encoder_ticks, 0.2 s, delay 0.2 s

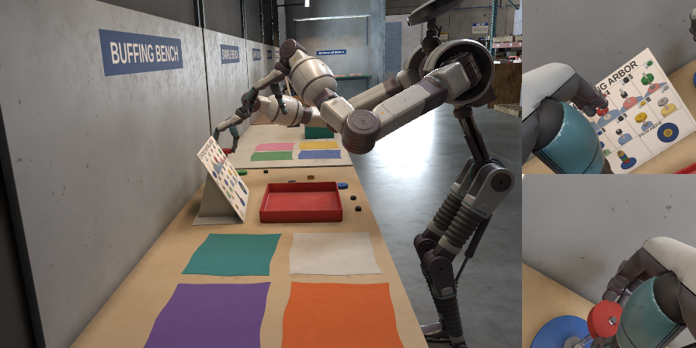R joints 81 15 -35 62 24 -70 23, 1006 -152 173, 6 1 -100, 100 0 6, 46, tips 21 24 153, 29 89 154, 6 90 154. L joints 85 32 -39 106 42 -104 42, 776 151 376, 0 0 -100, -100 0 0, 119, tips 22 14 152, 30 -130 154, 6 -130 154. Torso joints 488. Base. Camera 614 2005 586, 10 -96 -24, -99 -9 -5
2967,2222,1646,2749,2325,1251,2311,46,21,24,153,29,89,154,6,90,154,3011,2412,1610,3250,2520,860,2528,119,22,14,152,30,-130,154,6,-130,154,488,0,0,2048

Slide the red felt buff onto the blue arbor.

2964,2221,1645,2745,2324,1257,2310,30,22,40,150,30,80,153,7,83,152,3011,2411,1609,3249,2520,861,2528,119,22,14,152,30,-130,154,6,-130,154,488,0,0,2048
